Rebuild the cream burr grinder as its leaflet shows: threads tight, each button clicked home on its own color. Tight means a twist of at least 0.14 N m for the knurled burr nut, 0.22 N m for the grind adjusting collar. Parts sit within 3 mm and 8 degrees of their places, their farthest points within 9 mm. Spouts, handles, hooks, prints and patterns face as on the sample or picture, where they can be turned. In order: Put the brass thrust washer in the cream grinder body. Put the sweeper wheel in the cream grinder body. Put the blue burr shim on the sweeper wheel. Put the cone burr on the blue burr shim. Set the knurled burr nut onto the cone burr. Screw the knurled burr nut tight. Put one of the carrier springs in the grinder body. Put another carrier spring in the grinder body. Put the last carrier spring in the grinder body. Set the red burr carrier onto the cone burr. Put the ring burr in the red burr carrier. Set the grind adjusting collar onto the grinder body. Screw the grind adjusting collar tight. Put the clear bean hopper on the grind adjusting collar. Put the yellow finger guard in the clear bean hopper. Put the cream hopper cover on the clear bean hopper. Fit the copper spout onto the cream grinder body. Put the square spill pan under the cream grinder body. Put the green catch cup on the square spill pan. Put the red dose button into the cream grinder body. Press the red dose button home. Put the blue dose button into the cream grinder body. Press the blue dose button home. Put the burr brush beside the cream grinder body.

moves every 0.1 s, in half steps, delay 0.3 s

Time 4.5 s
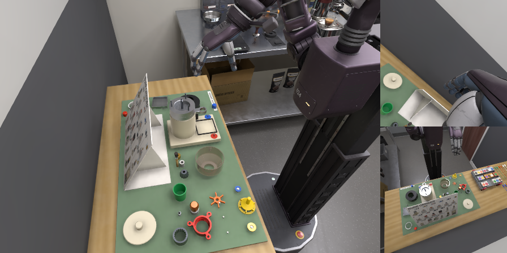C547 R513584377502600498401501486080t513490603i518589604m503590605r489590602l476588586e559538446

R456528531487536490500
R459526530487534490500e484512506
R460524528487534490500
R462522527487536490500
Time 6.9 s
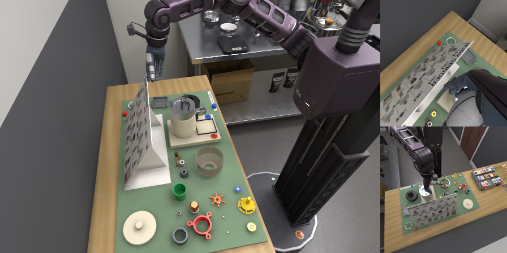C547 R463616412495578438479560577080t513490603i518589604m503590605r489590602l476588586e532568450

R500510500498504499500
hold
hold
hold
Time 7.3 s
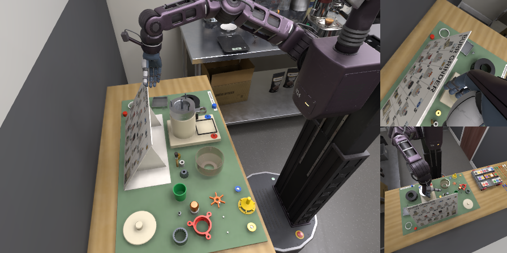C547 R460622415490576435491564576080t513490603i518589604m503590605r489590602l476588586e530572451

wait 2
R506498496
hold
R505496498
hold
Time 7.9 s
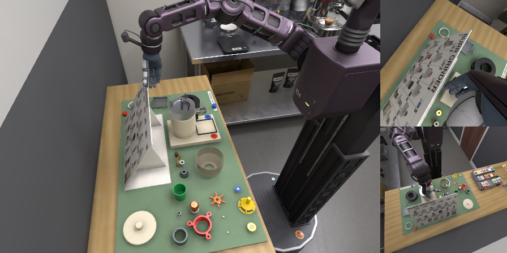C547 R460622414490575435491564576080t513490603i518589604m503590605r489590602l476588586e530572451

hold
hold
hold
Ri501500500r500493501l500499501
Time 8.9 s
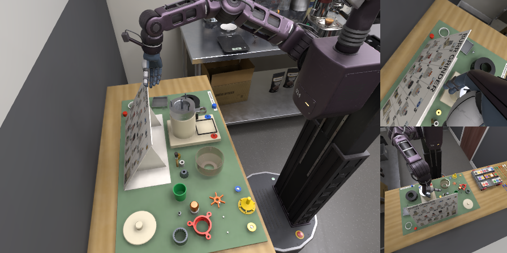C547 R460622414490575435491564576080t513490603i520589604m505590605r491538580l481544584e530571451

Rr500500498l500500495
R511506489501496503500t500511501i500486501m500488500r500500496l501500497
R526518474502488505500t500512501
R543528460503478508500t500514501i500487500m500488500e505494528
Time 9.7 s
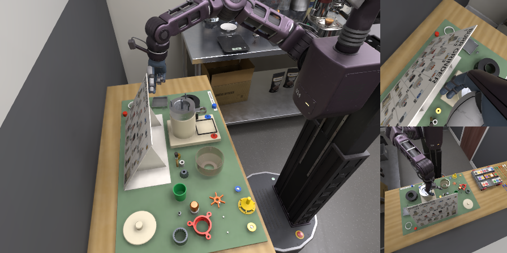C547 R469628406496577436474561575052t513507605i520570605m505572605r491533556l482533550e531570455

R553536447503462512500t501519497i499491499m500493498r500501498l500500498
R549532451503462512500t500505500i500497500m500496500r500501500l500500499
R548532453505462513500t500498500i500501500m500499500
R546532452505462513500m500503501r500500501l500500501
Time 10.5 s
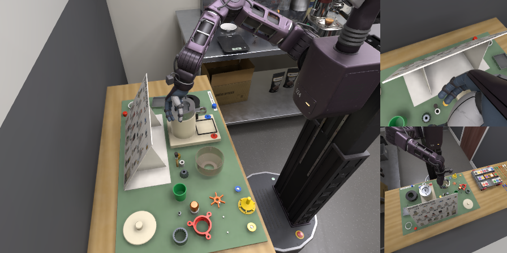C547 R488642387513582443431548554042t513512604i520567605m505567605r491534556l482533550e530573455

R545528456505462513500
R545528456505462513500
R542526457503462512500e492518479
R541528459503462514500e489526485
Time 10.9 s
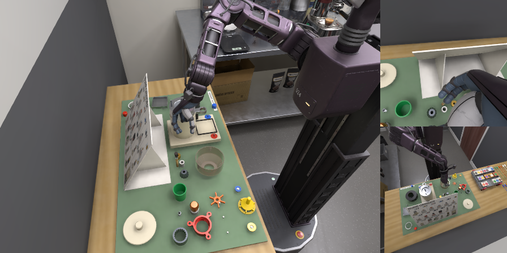C547 R496648379519585451415539535042t513512604i520567605m505567605r491534556l482533550e529573450

R541528459504462515500
R542528457505462513500e491526476
R542526457505462513500e487538479
R542528457505464513500e484550487
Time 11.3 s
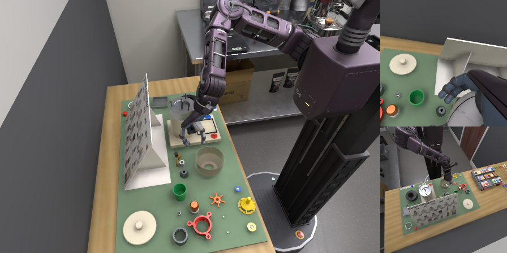C547 R504654371523588459405530512042t513512604i520567605m505567605r491534556l482533550e528577445

R541528459505464513500e485556485
R541528459505462513500e488552482
R542528457503462514500e495534472
R543528455503462514500e499522461
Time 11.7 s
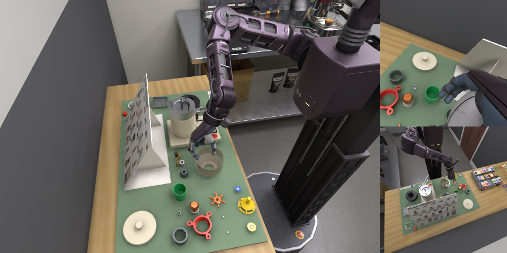C547 R512659363524592469403521488042t513512604i520567605m505567605r491534556l482533550e525586441

R545528456505462513500
R547530457505462513500
R545530456505462513500e502534460
R545530456504462515500e502540464
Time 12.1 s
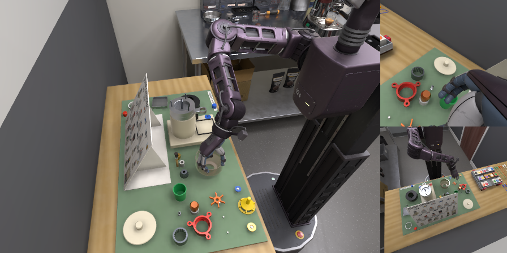C547 R520665355522595478408513463042t513512604i520567605m505567605r491534556l482533550e524591434

R547530455504462515500
R550532454505462513500e510536452
R551534452505462513500e508548460
R551536452503462512500e512562462
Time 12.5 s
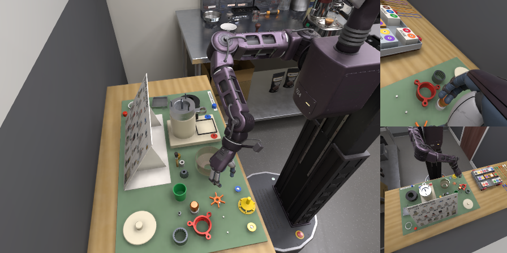C547 R529672347517598487420506440042t513512604i520567605m505567605r491534556l482533550e525598425

R553540451503462512500e515572465
R554540449504462515500e520572463
R557546448504462515500e528572455
R555552447503464512500e532574460
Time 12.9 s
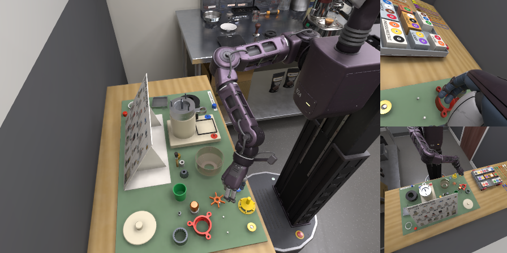C547 R539679337511599494439502421042t513512604i520567605m505567605r491534556l482533550e528609417

R551556452503468512500e538576462
R538552466502476510500e534570476
R521544481502484505500e527562492
R507532494e517546501
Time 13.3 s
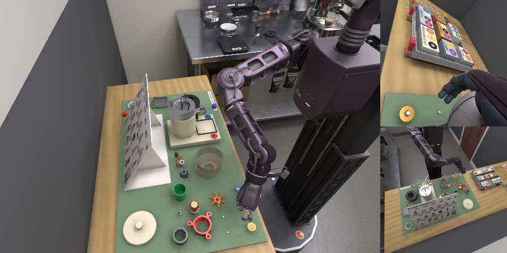C547 R549689327503600499460501408042t513512604i520567605m505567605r491534556l482533550e534624409

R502518501e510532507
R502508501e506522507
Re503510503
R500500500499500502500
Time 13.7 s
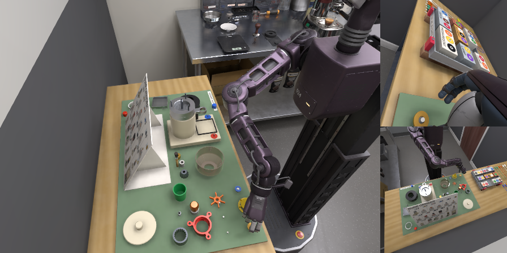C547 R551696324500600501467501406042t513512604i520567605m505567605r491534556l482533550e538633408

hold
hold
R502500501
hold
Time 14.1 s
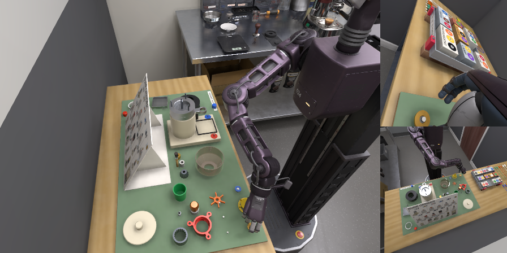C547 R551696324500600500467500406042t513512604i520567605m505567605r491534556l482533550e538635408

hold
R501502503
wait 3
R499522497e510522502
R500544496e523546503
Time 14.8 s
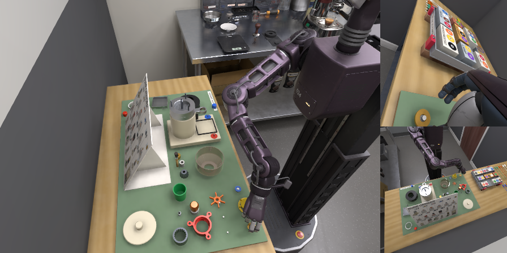C547 R551697325500600500467500406042t513512604i520567605m505567605r491534556l482533550e538635409

R501560498e534564508
R501560498e537564509
R502552501e534552508
R502538501e526534505
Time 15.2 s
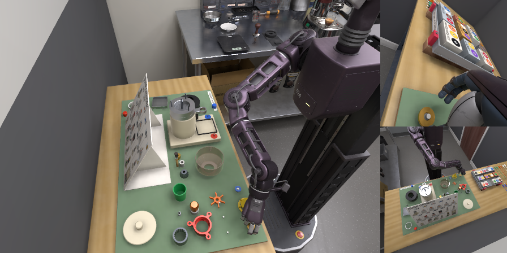C547 R551704324500600500467500406042t513512604i520567605m505567605r491534556l482533550e542642409

R502520501e514518504
hold
hold
Ri501500500
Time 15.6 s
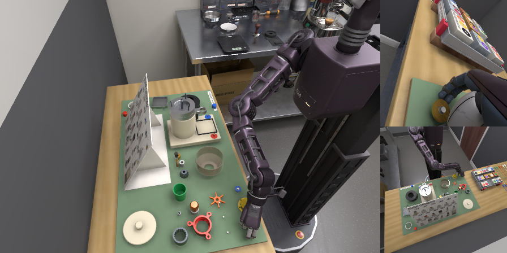C547 R551711324500600500467500406042t513512604i519567605m505567605r491534556l482533550e547650410

hold
R502500501t500505500i501495500m500495500
R502490501i500495500e500502504
R502486501t500505500i500495500e499502506
R502488501t500504500i500495500m500495500
Rt500504500i500495500m500495500
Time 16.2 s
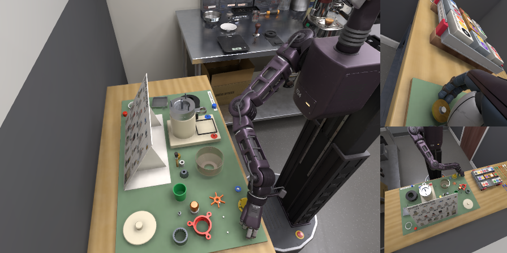C547 R551711324500600500467500406036t513515604i520563605m505564605r491534556l482533550e547650411

Ri500495500m500495500
Rt500504500i500495500m500495500
Rt500504500i500497500m501500500
Rt500501500i500499500m500499500
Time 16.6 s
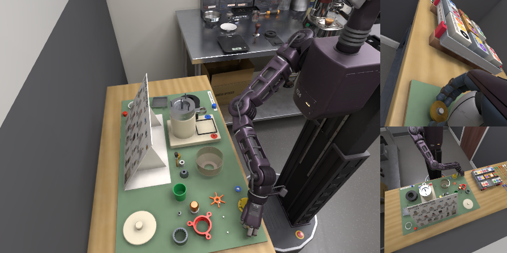C547 R551709324500600500467500406026t513519604i520558605m505559605r491534556l482533550e547650411

Rt500505499i499497499m500497499r500500498l500500498
Rl501500498
Rt501506499i499495499m500495499r500500497
Rt501506499l501500498
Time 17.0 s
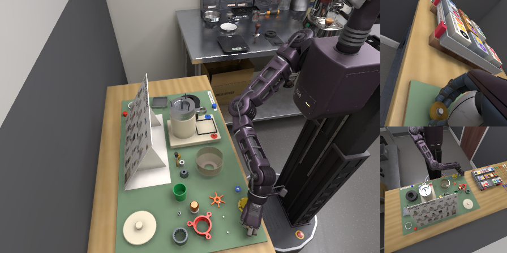C547 R551709324500600500467500406025t513520605i520557606m505558606r491534555l482533550e547650411

Rm500496499r500500498
Ri500496499r500500498l500500498
hold
R502498501
R502488501r500501498l500501499
R503476499e498502504
R503468488e508506497
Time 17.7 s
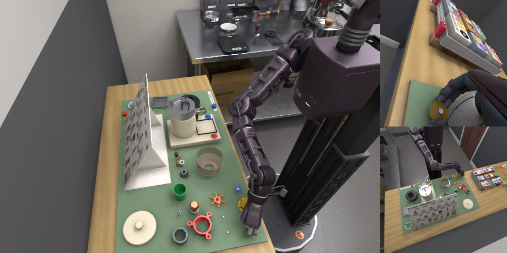C547 R551709324500600500467500406023t512520605i520556605m505557606r492534551l482533546e547650411

R502468479500502500500e514506487
R499466478e509496484
R490462487500504500500
R478458510500504500500
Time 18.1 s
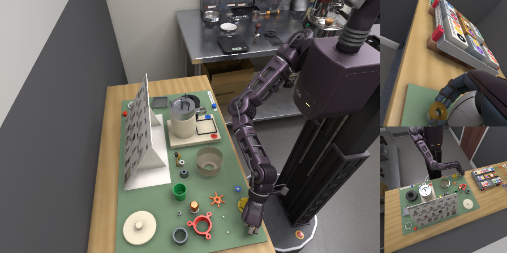C547 R551705323500600500467500406023t513520605i520556605m505557605r492535550l482534545e548651410

R469454532500506500500
R460450557500508500500
R453444575500510500500
R450446587500510500500
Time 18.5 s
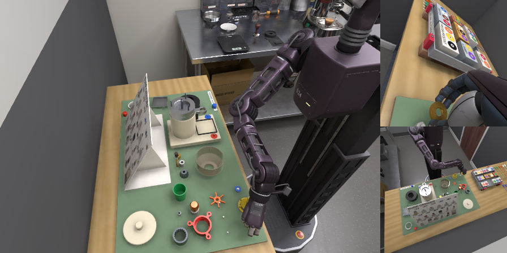C547 R549697322500600500464500407023t513520605i520556605m505557605r492535550l482534545e545648412

R448448591500510500500e455476585
R447452593502512501500e459468587
R448452595503514499500e457450590
R451454594501514498500e465448592
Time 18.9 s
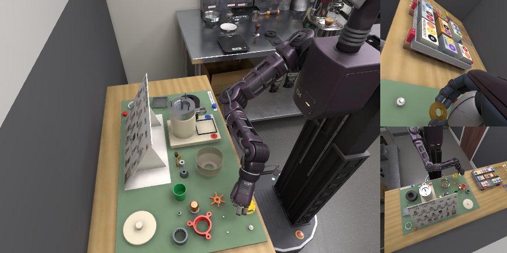C547 R539686338500600499458499409023t513520605i520556605m505557605r492535550l482534545e536645428

R450456596500514500500e475454594
R450458596500514500500
R449456598502514501500
R450458596503514499500
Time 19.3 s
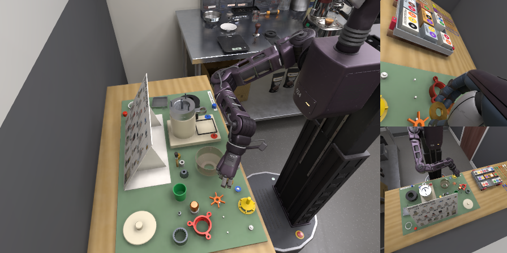C547 R529677357500600500450500413023t513520605i520556605m505557605r492535550l482534545e529636446

R450458596503514499500
R450460596500514500500
R452460597500514500500
R452460597500512500500
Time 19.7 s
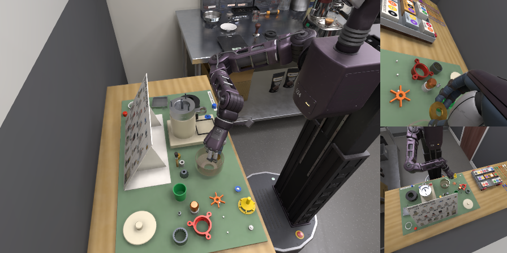C547 R518668377500600500442500419023t513520605i520556605m505557605r492535550l482534545e530629465

R450458596502512501500e529456580
R450460596502512501500
R452462597503512499500t502507499
R449464598501512498500
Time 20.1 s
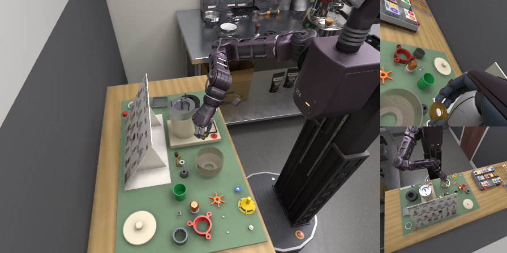C547 R508660397500600499435499424023t513520605i520556605m505557605r492535550l482534545e535622483

R449464598500512500500
R451468594500510500500
R456474588502508501500
R462486573502506501500
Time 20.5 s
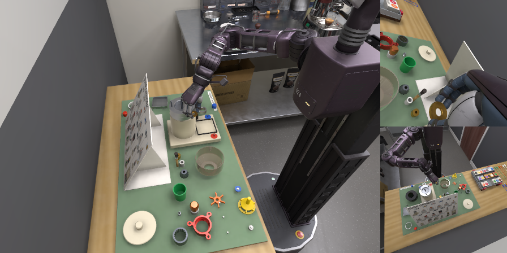C547 R498653417500600500428500430023t514520605i521556605m505556605r492535550l482534545e543616495

R472500555500506500500
R486514529
R495522511
R502520501502500501500t500507498
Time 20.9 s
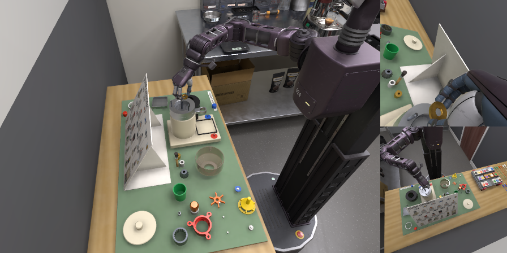C547 R490648434500600500425500434023t514520605i521556605m505556605r492535550l482534545e548613501

R503512499
hold
hold
hold
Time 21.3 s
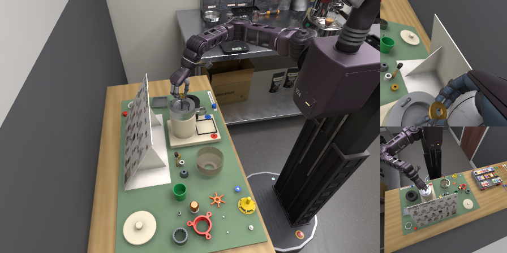C547 R488652437500600500424500435023t514520605i521556605m505556605r492535550l482534545e549614502

hold
R502498496
R502498494
hold
R502498496
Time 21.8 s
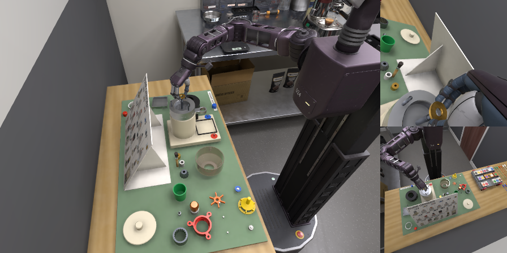C547 R488653437500600500424500435023t514520604i521556605m505556605r492535550l482534545e549615502

hold
hold
R501502498t499506499
R500506500
R501510503
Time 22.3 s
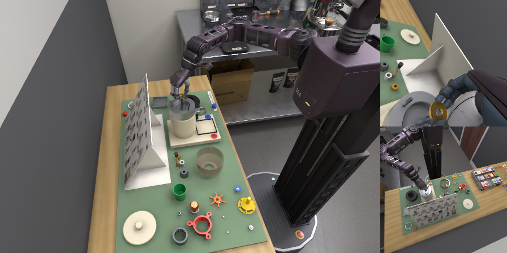C547 R488652436500600500424500435023t514520604i521556605m505556605r492535550l482534545e549615501

R501510503
R502510501
R501510498
R501512498
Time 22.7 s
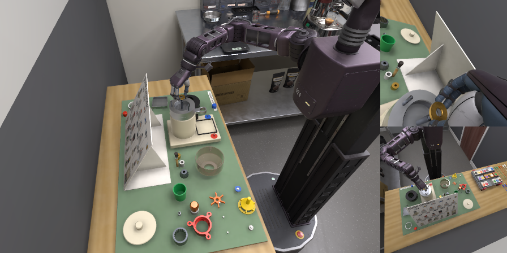C547 R488654437500600500424500435023t512520604i520556605m505556605r492535550l482534545e549615502

R503512499
R503512499t501507499i499497500
R503512499
R501510498
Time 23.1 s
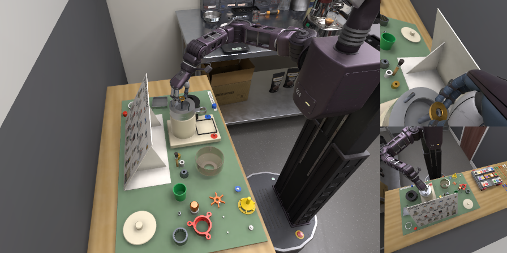C547 R488657437500600500424500435023t512520604i520556605m505556605r492535550l482534545e549616502

R502510496
R502510496
R503512497
R503512499
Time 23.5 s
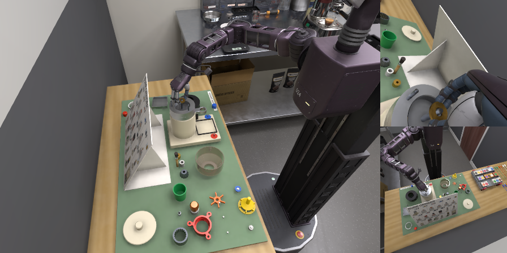C547 R488659437500600500424500435023t513520605i520556606m505556605r492535550l482534545e550617502

R503512499
R501510498
R501510498
R501510498
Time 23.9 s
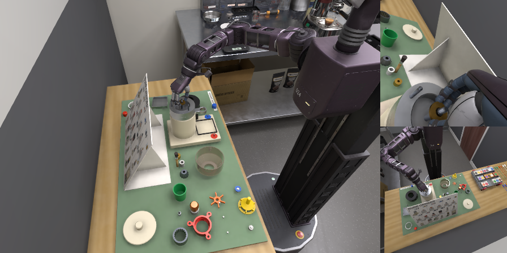C547 R488662437500600500424500435023t513520605i520556606m505556605r492535550l482534545e550618502

R503512499
R503512499
R503512499
hold
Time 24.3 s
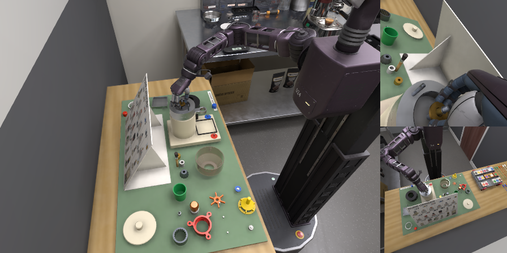C547 R488664437500600500424500435023t513520605i520556606m505556605r492535550l482534545e550619501

R501502498
hold
hold
Rt501506499m500498499
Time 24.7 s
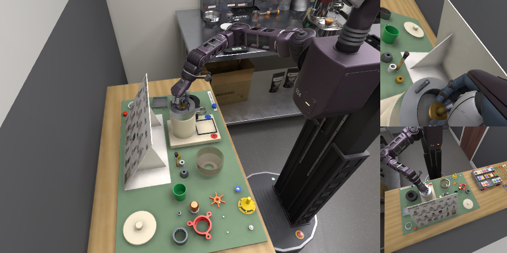C547 R488666437500600500424500435023t513520605i520556606m505556605r492535550l482534545e550620501

Rt500503500i500499500m500499500
Rt500499500i500501500m500501500
Rt500497500i500503500m500502500
Rt500496500i500505500m500504500
Rt500496500m500504500
Rt500498500m500504500
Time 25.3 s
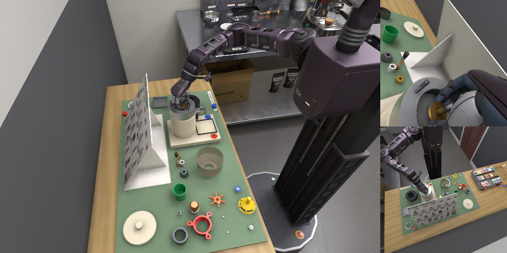C547 R488666437500600500424500435026t513519605i520557606m505557606r492535550l482534545e550620501

Rm500504500
hold
hold
hold
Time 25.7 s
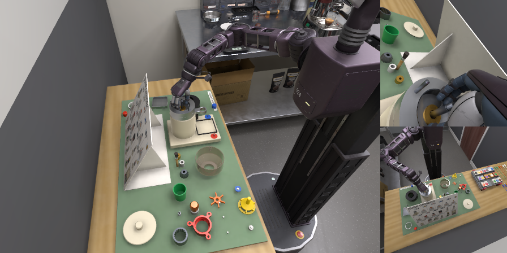C547 R488666437500600500424500435034t512515605i520562606m505562605r492535550l482534545e550620501

hold
R503498499
hold
R503496499
R503484499i500502500r500500501l500500501
R503464499m500499500r500500502
R503446497t500501500i500501499r500500503l500499503
R503436497i500499499l500499503
R501450498l501499503
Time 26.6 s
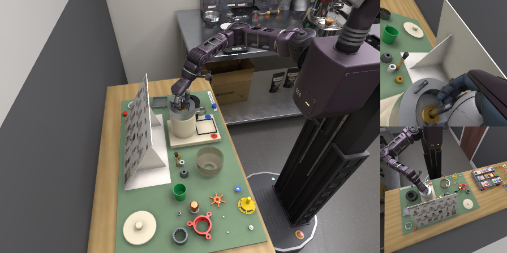C547 R488662437500600500424500435035t512515605i520563606m505563605r492535551l482534546e550618502

R501476498r500500502
hold
hold
Rr500500501
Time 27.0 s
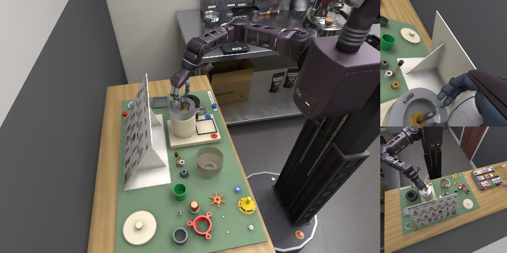C547 R488653437500600500424500435033t513516605i520562605m505562605r492535553l482532549e550615502

Rt500496500i499505501m500495497
Rt500487501i497515502m499484487
Rt500479500i496522500m499476471r500499501
Rt500478498i495520497m500480466
Ri495512497m501491472
Rt500492498m501498488
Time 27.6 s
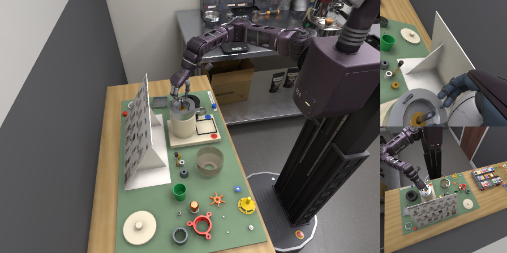C547 R488653437500600500424500435044t512505606i518577607m504545591r492534555l482532549e550615502

Rm500499495
Rm500500497
hold
hold
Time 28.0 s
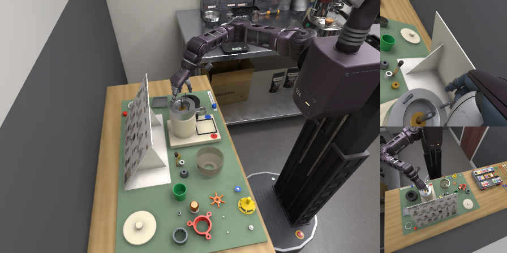C547 R488653437500600500424500435059t512490603i513588604m505536565r492534556l482532549e550615502

hold
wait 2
R505484478499502502500t500508501i500493501
R513470455497506501500t500517501i500484501
R520464428496508498500i500485501
